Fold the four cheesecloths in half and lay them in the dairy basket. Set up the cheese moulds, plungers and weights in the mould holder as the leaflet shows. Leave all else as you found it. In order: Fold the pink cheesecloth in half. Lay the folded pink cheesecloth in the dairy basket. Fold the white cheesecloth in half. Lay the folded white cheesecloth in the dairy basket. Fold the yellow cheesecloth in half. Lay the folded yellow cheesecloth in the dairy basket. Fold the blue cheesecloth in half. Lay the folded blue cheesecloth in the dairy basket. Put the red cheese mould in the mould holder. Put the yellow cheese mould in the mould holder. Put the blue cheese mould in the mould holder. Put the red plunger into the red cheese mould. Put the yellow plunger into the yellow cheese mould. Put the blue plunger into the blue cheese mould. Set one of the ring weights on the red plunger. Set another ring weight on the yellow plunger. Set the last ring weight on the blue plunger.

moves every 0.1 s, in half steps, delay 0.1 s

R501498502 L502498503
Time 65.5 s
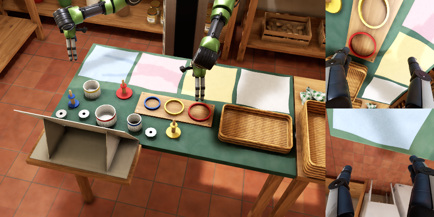C549 R392770586500600500510500400126t500425646i512574647m488574647e467707615 L544762513500600500490500600126t500575645i512426647m488426647e574675571

B498498495
B494492482
B488484464
B482478448
B478474436
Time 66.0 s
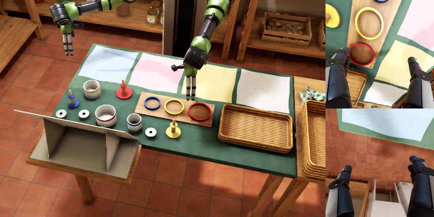C549 R385769599500600501503501400126t500425646i512574647m488574647e462707621 L531762515499600501497499600126t500575645i512426647m488426647e566675572

B476471431
B477472433
B480475441
B484481453
B490488470
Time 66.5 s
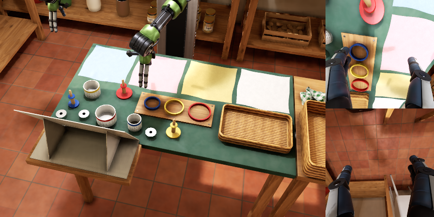C549 R360770648501600500480500402126t500425646i512574647m488574647e442707651 L483762534501600500520500598126t500575645i512426647m488426647e533675579

hold
hold
hold
L501498502
hold
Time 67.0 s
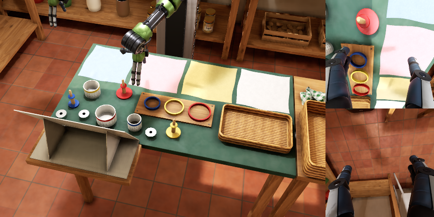C549 R360770654500600500477500403126t500425646i512574647m488574647e439707658 L479762536500600500523500597126t500575645i512426647m488426647e526675582

hold
hold
hold
hold
hold
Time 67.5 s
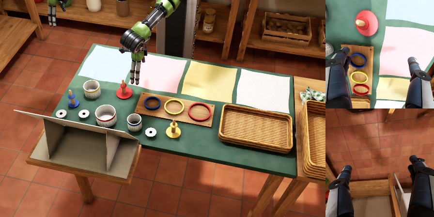C549 R359770655500600500477500403126t500425646i512574647m488574647e439707658 L478762537500600500523500597126t500575645i512426647m488426647e526675582

hold
hold
hold
R508496494500492500500t500501500i500499500m500499500 L504500505495504504500t500498500i500502500m500502500
R517494482500482500500t500510500i500490500m500490500 L508500504492510509500t500490500i500510500m500510500
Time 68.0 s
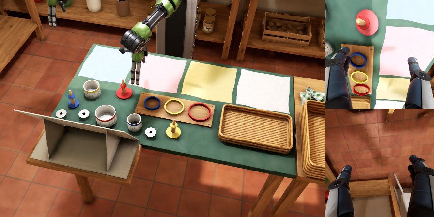C549 R359770655500600500477500403126t500425646i512574647m488574647e439707658 L478762537500600500523500597126t500575645i512426647m488426647e526675582

R524494475500474500500t500512500i500488500m500488500 L512502506488516511500t500488500i500512500m500512500
R527492470500470500500t500511499i500489499m500489499 L512502506487518512500t500489500i500511500m500511500
R527492470500468500500t500510499i500490499m500490499 L513502508485520514500t500489500i500511500m500511500
R529492468500466500500t500511500i500489500m500489500 L512504509485520514500t500489500i500511500m500511500
R529494468498466501500t500512500i500488500m500488500 L512504509484522512500t500489500i500511500m500511500
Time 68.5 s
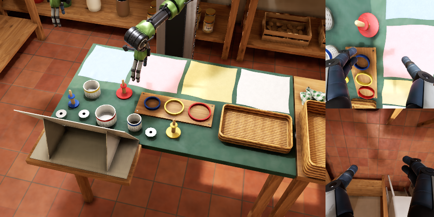C549 R363769650500600500492500400102t500440645i512559647m488559647e444708658 L479763537493600494532508594102t500560646i512441647m488441647e531685589

R530494467498464501500t500512500i500488500m500488500 L512504509484524512500t500489500i500511500m500511500
R531494464498464501500t500512500i500488500m500488500 L513504508483526510500t500489500i500511500m500511500
R533494465500464500500t500512500i500488500m500488500 L513504508483528510500t500489500i500511500m500511500
R535494463500462500500t500512500i500488500m500488500 L513506508483528508500t500489500i500512500m500512500
R537494462500462500500t500503500i500498500m500498500 L513506508485528506500t500489500i500511500m500511500
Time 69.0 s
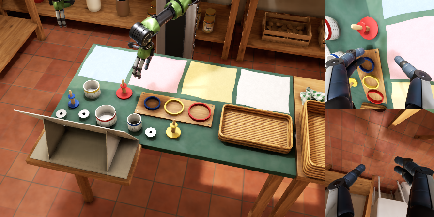C549 R368768643500600500519500402062t500460646i512539647m488539647e451709659 L481764538483597484547522585065t500542646i512460647m488460647e537693597

R537494462500460500500t500515497i500489498m500489498 L514506509485530504500t500491498i500507499m500507499
R538494461500460500500t500502500i500499500m500499500 L516504508487532502500t500497500i500503500m500503500
R538494461498460501500t500514497i500488498m500488498 L516504508489532498500t500491498i500507499m500507499
R541496461498460501500t500498501i500499501m500499501 L519504508490534497500t500482495i500515497m500515497
R541496461498458501500t500508498i500493499m500493499 L517504510491536494500t500501500i500501500m500501500
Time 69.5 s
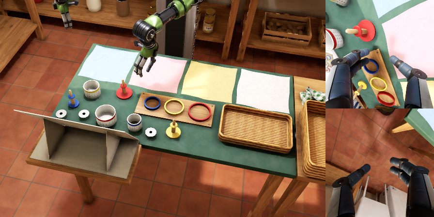C549 R375767635500600500544500410039t500473644i512529645m488529645e458710661 L484765539477595480563530572041t500529645i512471646m488471646e542698603

R543496460500458500500t500495502i500503501m500503501 L520504510492538493500i500495501m500495501
R543496460499458498500 L520504510492540493500
R544496459499458498500 L521504512491542492500
R544496459499456498500 L523504510491544492500
R547496459500456500500 L525504514493546490500
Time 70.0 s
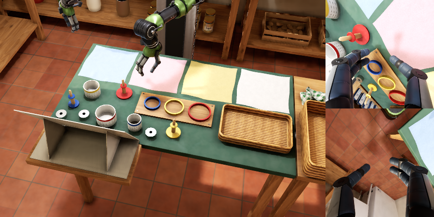C549 R383767627500600500568500426044t500469646i512530646m488530646e465711664 L487766541476595481581531551046t500532645i512469647m488469647e544700607

R548498461498456501500t500499500 L525504514493546490500
R549498463498458501500 L525504514493548490500
R549498463498458501500 L527504512493550490500
R551498461500456500500 L528504514493552490500
R551498461499456498500 L528504514493552490500
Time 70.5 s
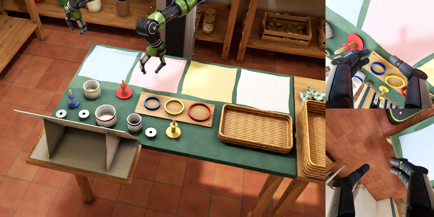C549 R392767619500600500586501449046t500468646i512531646m488531646e470710669 L491767543476596484594527520046t500532645i512469647m488469647e547703611

R552498463499456498500 L529504516494550492500
R552498463499456498500 L528504514494550492500
R553498465498458501500 L526504515494550492500
R553498465498458501500 L526506515492550493500
R556498465498458501500 L526506515492548493500
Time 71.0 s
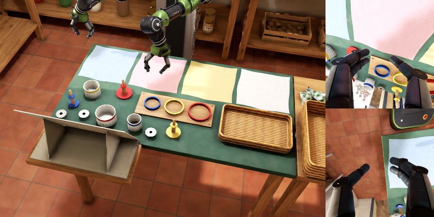C549 R402767611500600500597500477046t500468646i512531646m488531646e473710674 L497768546477597489597522486046t500532645i512469647m488469647e551705617

R556498465499458498500 L526506515492546493500
R558500467499458498500 L526506515494544495500
R558500467499458498500 L524506515494544495500
R556502468500458500500 L524508515494544495500
R559502468500460500500 L524506515494542495500
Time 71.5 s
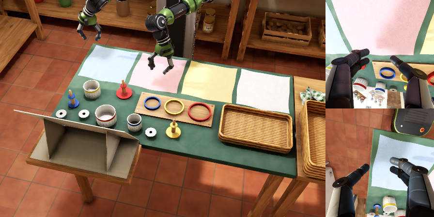C549 R413767604500600500600500505046t500468646i512531646m488531646e474709679 L501770549478597492588517456046t500532645i512469647m488469647e557708623

R559504468499460498500 L524506515494542495500
R559504468499460498500 L524506515492542493500
R559506468499460498500 L524506515492542493500
R559506468499460498500 L524508515494540492500
R560508470499462498500 L524508515495540494500
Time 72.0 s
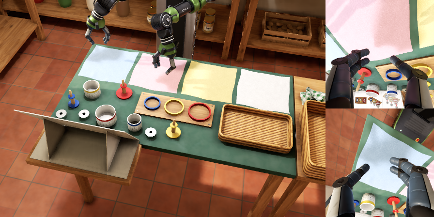C549 R423767598500600501596500529046t500468646i512531646m488531646e473708683 L505771551480598494574511434046t500532645i512469647m488469647e563709629

R560508470500462500500 L524508515495540494500
R560508470500464500500 L522508513495540494500
R558508471498464501500 L522506513495538494500
R558508471497464500500 L521508514495538494500
R560510473499464498500 L522508516495536494500
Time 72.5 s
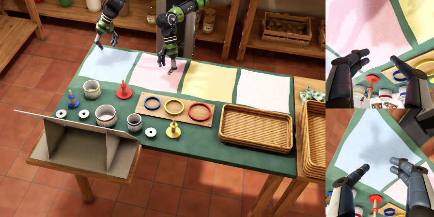C549 R435769591499600501584500554046t500468646i512531646m488531646e470708685 L510773554483598496552506415046t500532645i512469647m488469647e568710634

R560512473499464498500 L521508514495536494500
R558512474499466498500 L521508514497536492500
R558512474499466498500 L521506514497534492500
R556510475500468500500 L520506513497534492500
R558512477500468500500 L519508516498532494500
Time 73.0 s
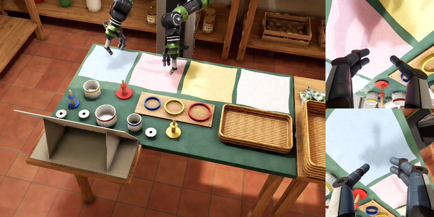C549 R447772586500600500569500573046t500468646i512531646m488531646e467708684 L514774556487599497530501405046t500532645i512469647m488469647e572710639

R556512478500470500500 L518508514498532494500
R556512478499470498500 L518508514498532494500
R554510479499470498500 L518506514498530494500
R554512479499472498500 L518506514500530493500
R553512480499472498500 L518506514500528493500
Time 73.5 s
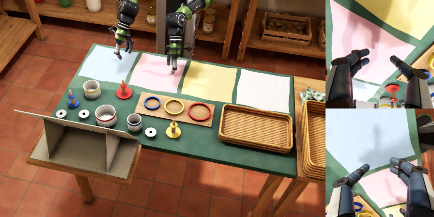C549 R457774581499600500552500585046t500468646i512531646m488531646e465709682 L517776558491600499509499400046t500532645i512469647m488469647e575710642

R551512481500474500500 L517508512500528493500
R551512484500474500500 L516508511498526494500
R550510483500476500500 L516506511498524494500
R548510484499476498500 L514506512498524494500
R546510485499478498500 L514506512500522493500
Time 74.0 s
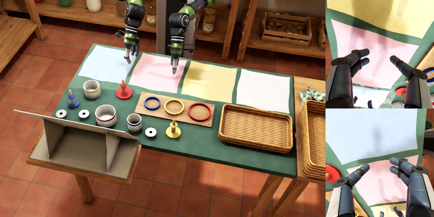C549 R467777577499600500536500593046t500468646i512531646m488531646e463709679 L521778561496600499491499400046t500532645i512469647m488469647e577710645

R545510486499478498500 L514506512501522494500
R542510489500480500500 L513504510501520494500
R531506492 L509504508
R518504497500492500500
hold
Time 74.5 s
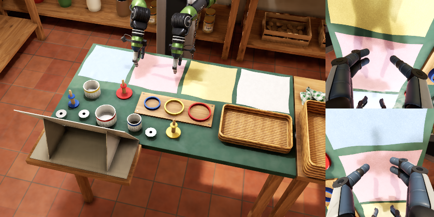C549 R475779574499600500524500597046t500468646i512531646m488531646e463710675 L523779562500600500478500402046t500532645i512469647m488469647e579710647

L502500503500502500500
hold
L500498503
R501498502
hold
L501498502
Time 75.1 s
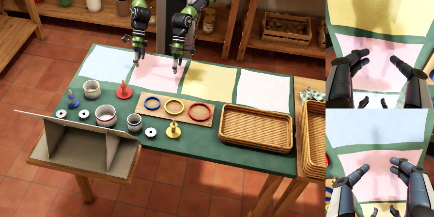C549 R475779574500600500523500597046t500468646i512531646m488531646e463710675 L523779562500600500477500403046t500532645i512469647m488469647e579710648

R502496503
hold
hold
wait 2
R500508503 L500508503
R498518501 L500518503
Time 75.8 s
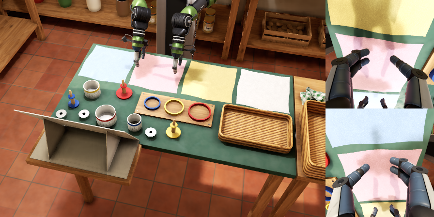C549 R476779574500600500523500597046t500468646i512531646m488531646e463710675 L523779562500600500477500403046t500532645i512469647m488469647e579710648

R498526501 L500526503
R498528501 L500528500
R500530500 L500528500
R500528500499500498500 L500528500
R500526500 L500526503
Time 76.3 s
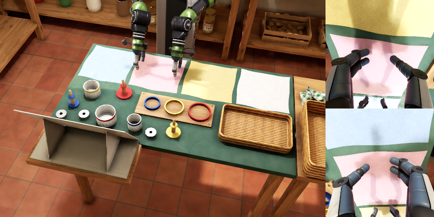C549 R475784574500600500523500597046t500468646i512531646m488531646e463710674 L523784562500600500477500403046t500532645i512469647m488469647e578710647

R500524500 L500524503
R500520503 L500520503
R500518503 L500516500500500500500
R500514503 L501514502
R500512503 L501512502
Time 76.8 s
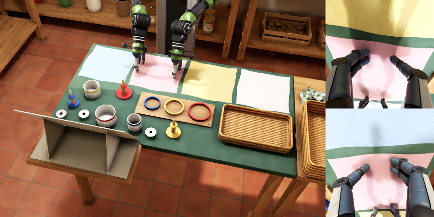C549 R475788574500600500523500597046t500468646i512531646m488531646e463710673 L523788562500600500477500403046t500532645i512469647m488469647e578710646

R501508502
L500506503
R501508502
L501506502
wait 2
R501506502t500505500i500496500m500496500 Lt500496500i500504500m500505500
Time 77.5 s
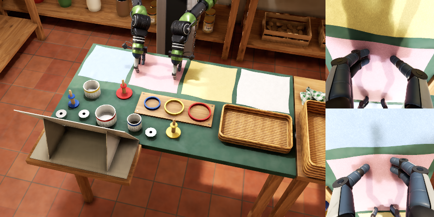C549 R475789574500600500523500597046t500468645i512531646m488531646e463710673 L523789562500600500477500403046t500532645i512469646m488469646e577710645

hold
Lt500496500
Rt500500499i500495500m500496500 Lt500496500i500505500
Rt500499500m500496500 Lt500496500m500505500
Ri500500501m500496500 Lt500496500i500500501m500501500
Ri500501500m500496500 Lt500496500
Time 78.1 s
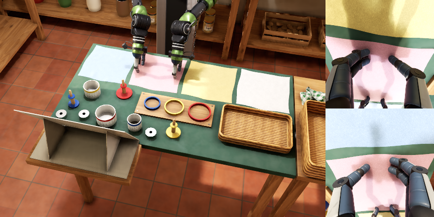C549 R475789574500600500523500597042t500469645i512530646m488526646e463710673 L523789562500600500477500403041t500528645i512470647m488471647e577710645

Rm500496500 L500506500t500495500
Rm500496500 Lt500496500
Rm500496500 Lt500495500i500501500
Rm500495500 Lt500495500i500501500
Lt500495500
Rt500507499i500496500m500495499 Lt500495500i500501500
Rt500520494i500486497m500485495 Lt500495500i500501500
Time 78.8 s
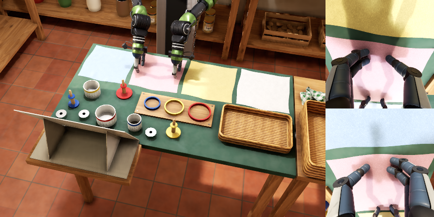C549 R475789574500600500523500597041t500469646i512531646m488523647e463710673 L523789562500600500477500403035t500521646i512469647m488470647e577710645

Rt500532487i500476493m500476490 Lt500487495i500511498m500510498
R500504500t500531485i500472491m500475489 Lt500475488i500521494m500520494
Rt500521490i500478493m500481493 Lt500469481i500530490m500527490
Rt500511496i500487496m500487496 L501504502500500500500t500477486i500526491m500522492
Rt500509497i500489497m500486495 Lt500488494i500516495m500514495
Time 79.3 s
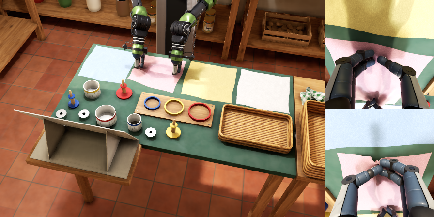C549 R475790574500600500523500597000t500499634i512507640m488502639e463710673 L523790562500600500477500403000t500498635i512486642m488488641e577710645

Rt500511496i500488496m500485494 Lt500518513i500491507m500492507
Rt500512494i500488495m500485493 L500498503t500515512i500493506m500494506
Rt500513494i500487495m500485493 Lt500512509i500496504m500496504
Rt500514493i500487494m500484492 Lt500502503i500500502m500500502
R501500502i500486494m500484492 L500500500t500498502i500501502m500502502
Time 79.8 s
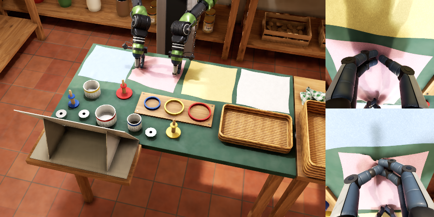C549 R476789574500600500523500597000t500500637i512505642m488500642e463710673 L523789562500600500477500403001t500506644i512488645m488489645e577710645

Rt500515492m500483491 Li500502501m500503501
Rt500515491i500485493 Lt500496500i500504500m500504500
R498502501t500515491m500482490 L500502503t500496500i500505500m500506500
Ri500486493 Li500505500m500505500
Li500504500m500505500
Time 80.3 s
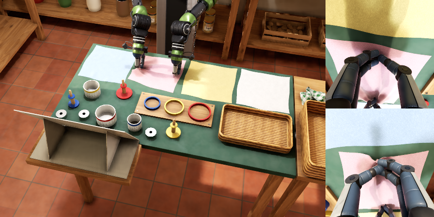C549 R476789574500600500523500597000t500500638i512504642m488498643e463710673 L523789562500600500477500403000t500504646i512491646m488492647e577710645

Rt500516490i500485493 L501504504i500505500m500506499
Lt500502499i500502500m500502499
R500504503t500508496i500493497m500491495 Lt500512499i500493500m500492499
R500506503t500483506i500516504m500518504 L501502502t500522498i500483499m500481498
Rt500458507i500533505m500543504 L500498500t500529499i500470499m500473499
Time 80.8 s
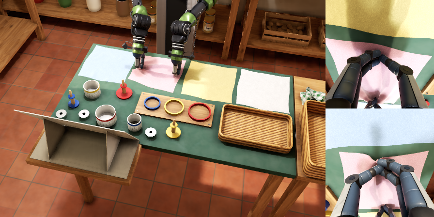C549 R476789574500600500523500597000t500500638i512503642m488498643e463710673 L523789562500600500477500403000t500507646i512494647m488494647e577710645

Rt500457507i500540504m500541504 L501496502t500536497i500461497m500468498
Rt500460501i500536501m500537501 Lt500534497i500456495m500472500
Rt500473499i500531499m500534498 L501496504t500519500i500477499
Rt500477498i500525498m500531497 L500496503t500505502i500495502m500491501
Rt500482498i500519497m500525496 Li500506503
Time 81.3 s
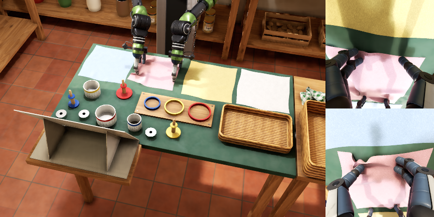C549 R476789574500600500523500597075t500454645i512547646m488545646e463710673 L523789562500600500477500403086t500553644i512445644m488453646e577710645

Rm500506499 Lt500497501
Rt500502501i500498501m500493502
R500500500t500523501i500481502m500480503
Rt500538497i500468501m500471501 Li500501500
Rt500542492i500465498m500467498
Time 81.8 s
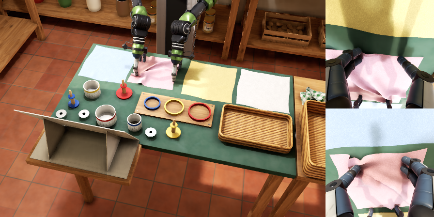C549 R476789574500600500523500597082t500453645i512551646m488551646e463710673 L523789562500600500477500403081t500550645i512451646m488452646e577710645

Rt500531492i500469496m500471496
Rt500516496i500477496m500479496 L498500501
Rt500504501i500488499m500489499
Rt500497504i500497501m500497501
Rt500495505i500501503m500501503 L498498504
